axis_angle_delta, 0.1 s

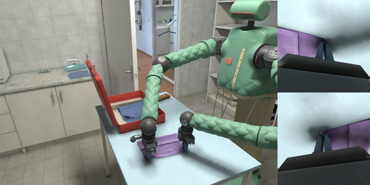R 879 198 15, 0 -5 -100, -9 -99 5, 6. L 659 219 15, 0 -6 -100, 8 99 -6, 6. Base. Camera 1218 1010 808, -31 -86 -41, -93 36 -4

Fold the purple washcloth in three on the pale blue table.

right position: 0.0 -0.2 0.2; rotation: 1.00 -0.01 0.00 0.4; gripper: 0.7
left position: 0.0 -0.2 0.2; rotation: 0.99 -0.11 0.00 0.9; gripper: 0.6
base: 0.0 0.0 0.0
